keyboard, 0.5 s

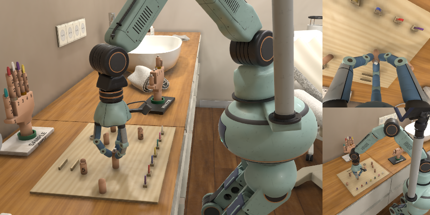R -129 422 764, 0 100 -1, -31 -1 -95, 13, tips 0 -15 146, 12 7 146, -12 7 145. Base. Camera 482, 0 36 93, 100 1 0

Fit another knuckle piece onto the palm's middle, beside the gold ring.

> d13 r41 w61 e16 x13
